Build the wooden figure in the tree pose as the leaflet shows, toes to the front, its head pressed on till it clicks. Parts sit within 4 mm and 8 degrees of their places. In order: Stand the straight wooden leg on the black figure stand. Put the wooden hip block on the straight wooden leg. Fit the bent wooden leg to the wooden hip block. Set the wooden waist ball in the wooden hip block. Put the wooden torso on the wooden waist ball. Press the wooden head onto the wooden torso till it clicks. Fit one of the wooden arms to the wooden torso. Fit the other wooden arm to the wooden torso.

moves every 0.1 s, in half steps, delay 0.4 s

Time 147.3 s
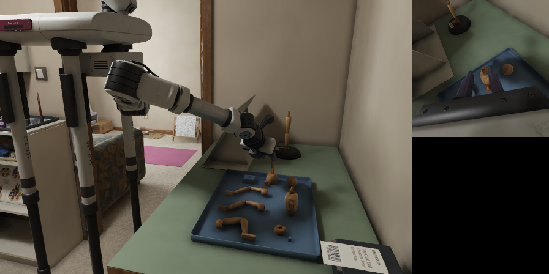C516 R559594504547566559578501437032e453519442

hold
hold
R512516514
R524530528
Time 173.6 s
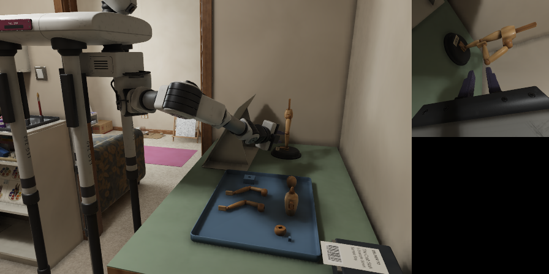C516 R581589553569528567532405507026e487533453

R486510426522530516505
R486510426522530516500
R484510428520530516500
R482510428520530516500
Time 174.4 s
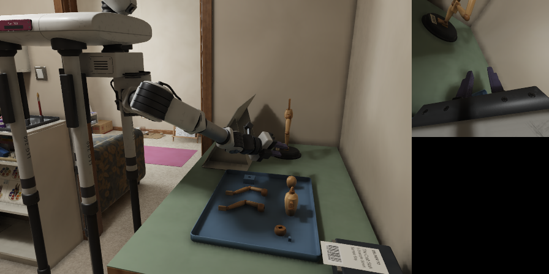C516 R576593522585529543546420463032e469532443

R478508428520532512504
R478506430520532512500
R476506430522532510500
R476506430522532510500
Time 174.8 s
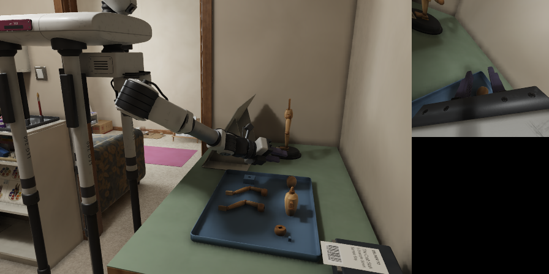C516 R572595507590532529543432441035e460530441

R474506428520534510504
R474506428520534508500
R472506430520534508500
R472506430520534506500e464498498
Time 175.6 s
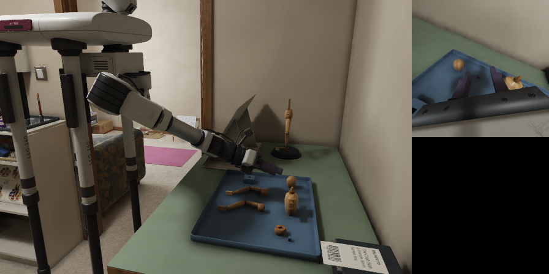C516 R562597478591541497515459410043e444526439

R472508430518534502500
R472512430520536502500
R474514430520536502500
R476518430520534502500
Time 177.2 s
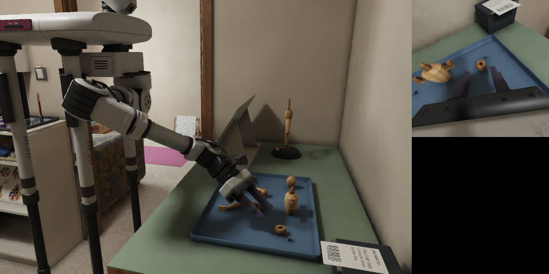C516 R544607433568557455445500417046e428530438

R540538472500498500500
R538536474
R530526480
R522518486
hold
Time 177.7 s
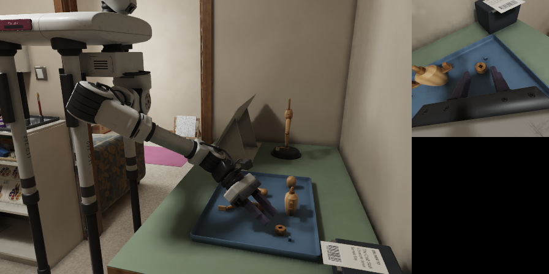C516 R548611430568558455445500416046e431531438

hold
R500500500
R500500500500500500460
R500500500500500500460
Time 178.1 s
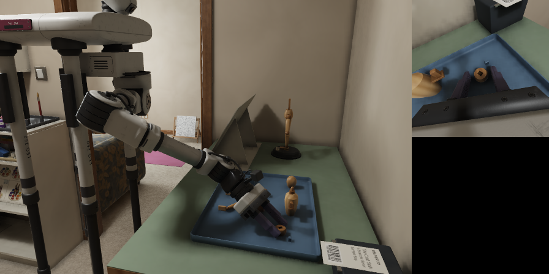C516 R554616427569558456446500416046e436537437

R500500500500500500460
hold
R500500500500500500463
hold
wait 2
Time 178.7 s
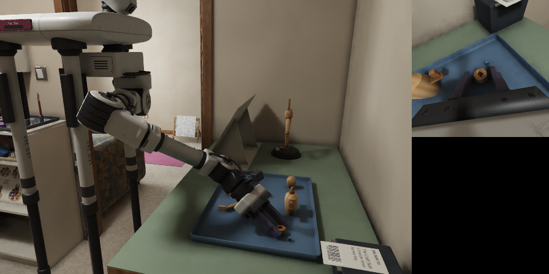C516 R554616426569558456446500416038e437537437

R498478502502500500500
R496454506
R486444516504502498500
R478448528506504496500
R476450544508502494500
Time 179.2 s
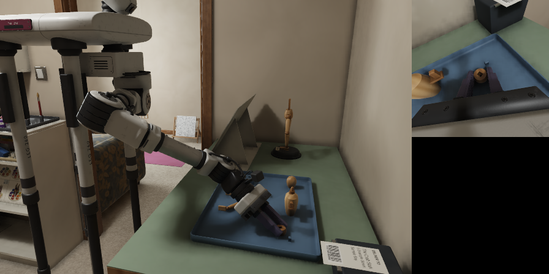C516 R554616427569558456446500416030e437537437

R482446560510498494500
R494444580510492496500
R506444596512486496500
R520448604510480498500
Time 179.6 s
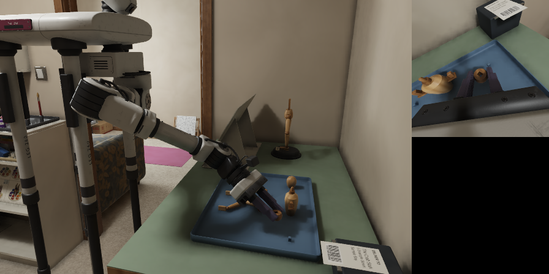C516 R551605431569558457444504417030e433529438

R528452608510476498500e514480504
R532454610508474500500e520496500
R532456610508472500500
R534458610506470500500e534490502
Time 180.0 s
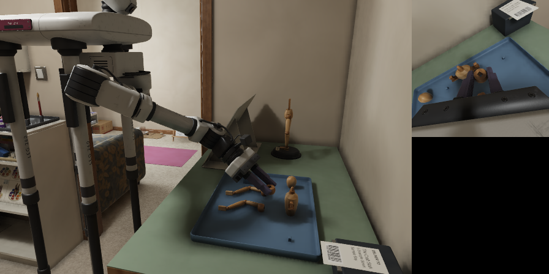C516 R550594448573559466450512414030e430521440

R536460610506468498500e536498500
R536460612506468498500e544500502
R534460610504468498500e548506502
R532460610502470498500e554502504
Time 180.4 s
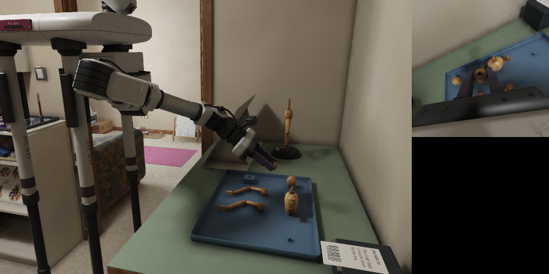C516 R556585470578560483467517407030e434518441

R532460610502470498500e560494510
R534460610500470498500e564504508
R534460610500470496500e566504512
R534460610498470496500e570496518
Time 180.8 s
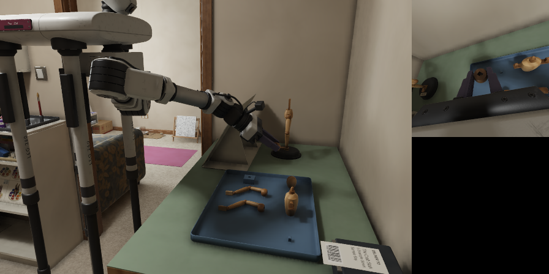C516 R563577493580560502488520403030e443517441

R532460610498472496500e576508520
R534460608496474496500e578508524
R534462606496474494500e576492534
R536462606494476494500e578484542
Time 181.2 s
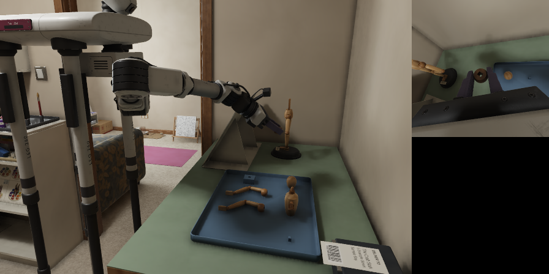C516 R570568516579558519509520403030e456517443

R534462608494478492500e584510542
R534462608492480492500e584512548
R532464606492482492500
R528462602492484492500
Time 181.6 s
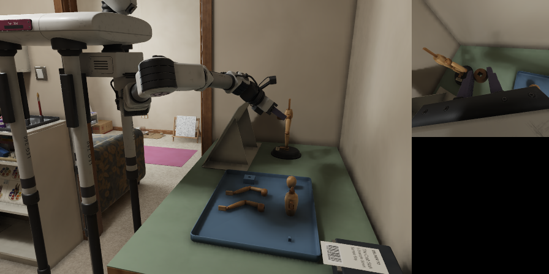C516 R577560538576556532528517405030e472517449

R524464594492486492500e568510554
R518472574494490494500e554518542
R512482552498494496500
R506488528498496496500
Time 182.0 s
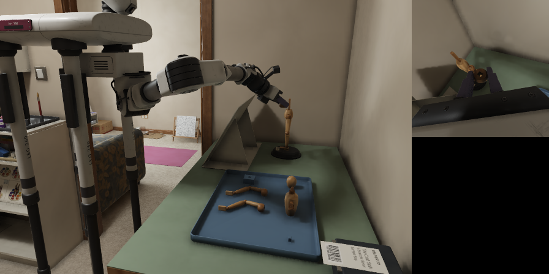C516 R584553560574555540542510410030e489517459

hold
hold
hold
hold
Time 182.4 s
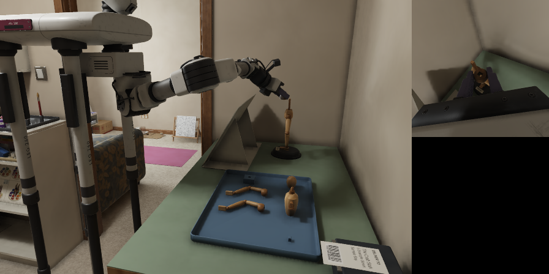C516 R587548574573553543548505412030e500517468

hold
R512502514
R526504526
R536504536
R536504538
R532502534
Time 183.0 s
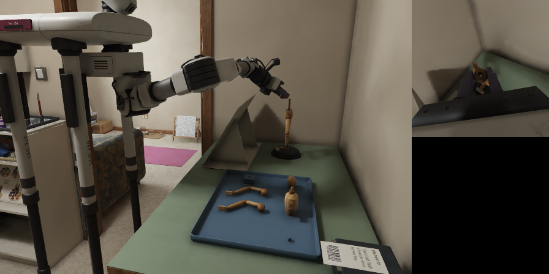C516 R587547574573553543548504413030e500517469

R524502526
R514500514
hold
hold
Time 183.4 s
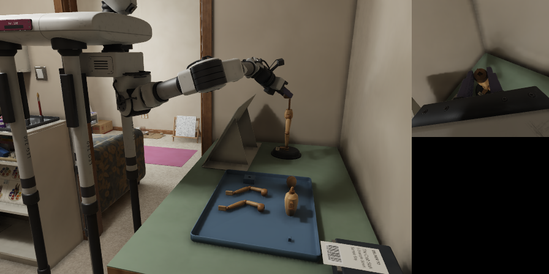C516 R593548581573553543548504413030e506518476

hold
hold
R500504500502500502500
R500506500
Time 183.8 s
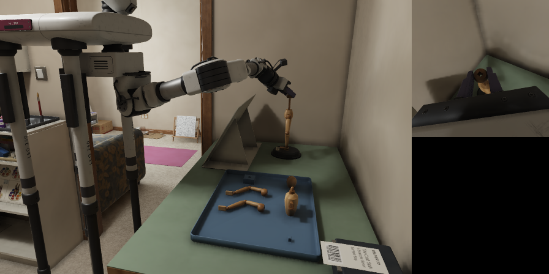C516 R596548584573553543548504413030e509519480

R502508500
R502510500
R500510500
R500510500
hold
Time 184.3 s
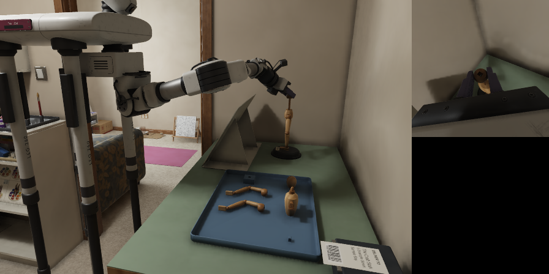C516 R596549584573553543548505413030e509519479

hold
hold
R500516502
R500534502
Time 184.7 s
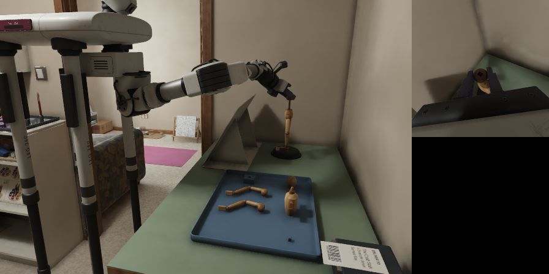C516 R597550584573553543548505413030e509521479

R500544504
R500542504
R500536502
R500526500
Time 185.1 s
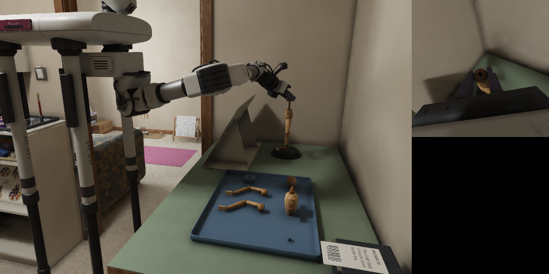C516 R597553585573553543548505413030e510521479

R500514500
hold
hold
hold
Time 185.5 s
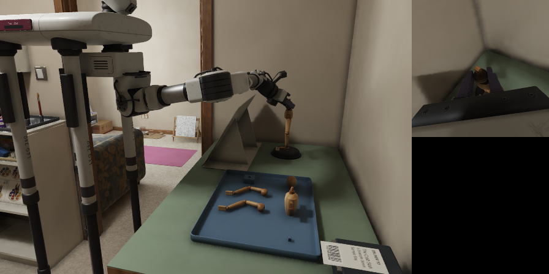C516 R597561585573553543548505413030e511527479

R500502500500500500514
hold
hold
hold
hold
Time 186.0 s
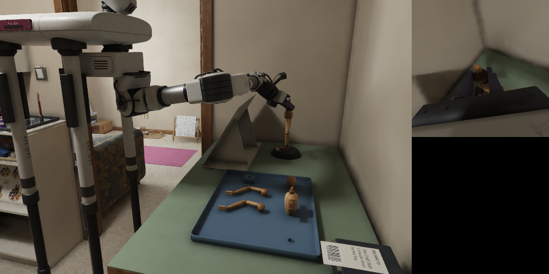C516 R597562585573553543548505413030e511528479

hold
R482486490e488482488
R466474478
R460474466500502502500
R466486460502502504500
R474500448502502506500
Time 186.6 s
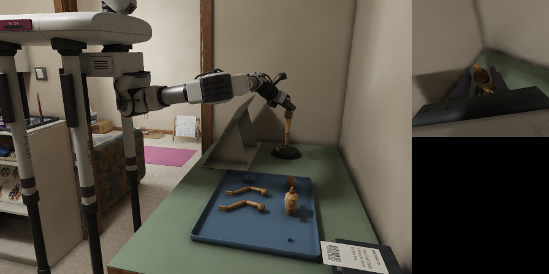C516 R597562585573553543548505413044e511528479

R478510436502504506500
R476516418504506508500
R472522404504508510511
R470526396504510508500
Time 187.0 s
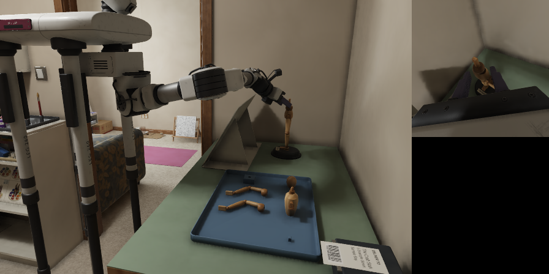C516 R590558579573554543547506412044e506524473

R468528394502510506521e422506438
R468530392498512504500
R470530392496514502531
R472532394494516500500
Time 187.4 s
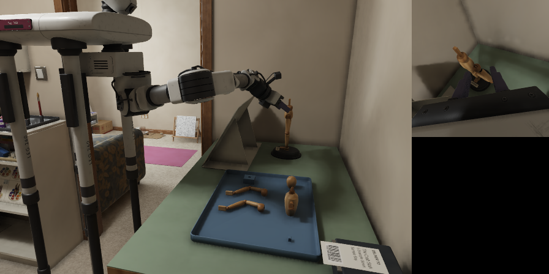C516 R585561563571557541543510410044e495525461

R472534392492518500512
R472536392488520498500
R472536392488520498510
R472536392488520496500
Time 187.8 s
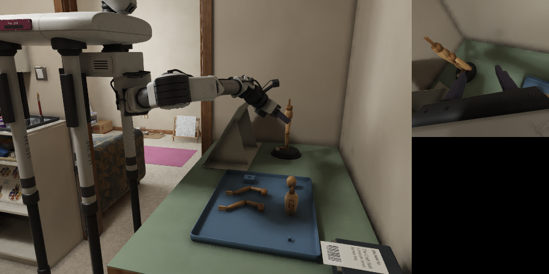C516 R578567541573559535535511407072e479527449

R472538390486522496510
R472536392486524496500
R472536390488526496506
R470536390490526496500
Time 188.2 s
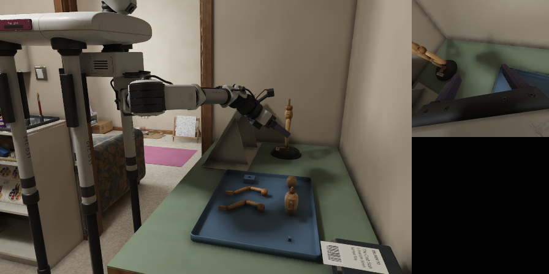C516 R573574519578560521523504403094e464530442

R470536390492526496500
R470538392496526498500
R470540394500526498500
R472540398506526500500
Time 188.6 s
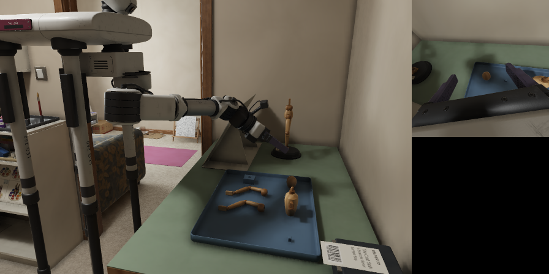C516 R568580499581559505509496400110e450535438

R476540406510524500500
R480532424512520500500
R484526444510514500500
R492514470506508500500
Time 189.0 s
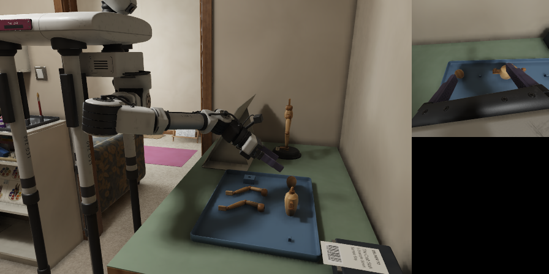C516 R562588477582557488491492401110e436541437

hold
R500500500
hold
hold
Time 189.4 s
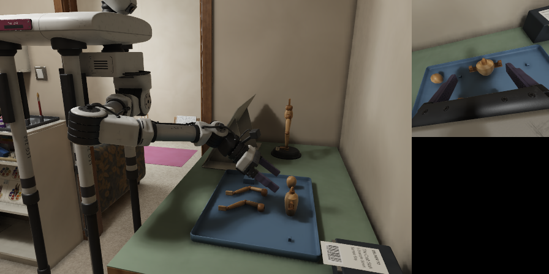C516 R557596458579558479475499403110e427546437

R520514496
R540528490e536528498
R550536486e542534498
R546534486
R536526490
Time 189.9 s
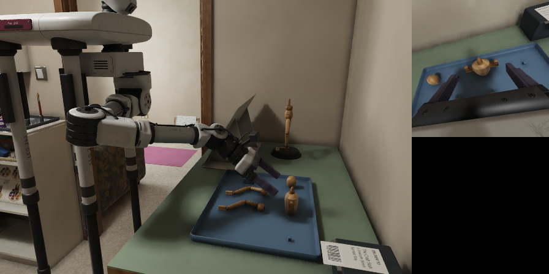C516 R556597457579558478473500404110e427547437

R524518494
R512510496
hold
hold
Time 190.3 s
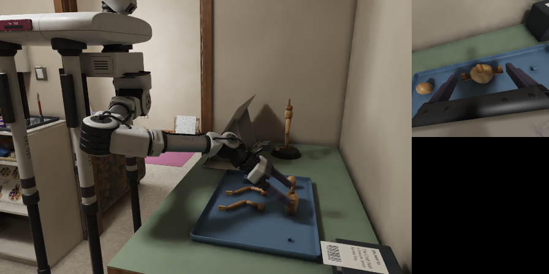C516 R566603454579558478473500404110e435552437

R500500500500500500460
R500500500500500500460
R500500500500500500460
R500500500500500500460
R500500500500500500490
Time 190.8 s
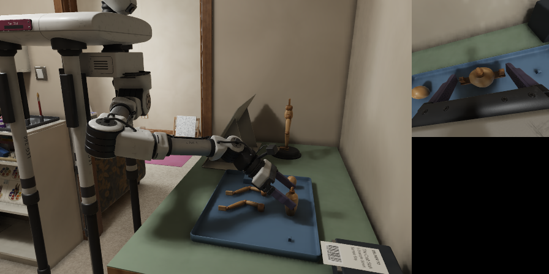C516 R568605453579558478473500404110e438554437

R500500500500500500490
R500500500500500500490
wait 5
R500476500
R500454502
R502444510498498500500
R506450520496496502500
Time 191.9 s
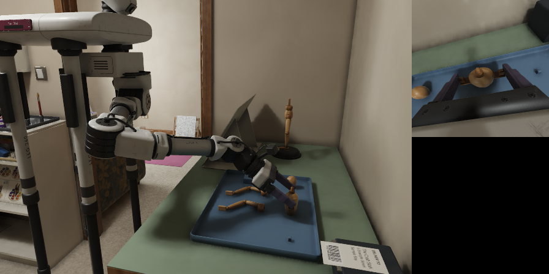C516 R568605454579558478473500404097e438554437

R512456538492492502500
R514460554488488504500
R518458574484486504500
R520452590480484504500
